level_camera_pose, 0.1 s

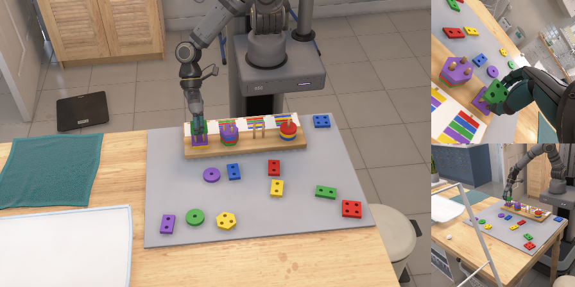R -99 953 1040, -2 100 0, 8 0 -100, 45, tips 12 11 104, 18 68 105, 4 68 105. Base. Camera 1813, -4 70 71, 100 5 0
R475738510498600500508500400045t500500500i500500500m500500500 B500500500

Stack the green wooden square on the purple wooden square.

R475742510498600500508500400030t501514498i499492499m500494499
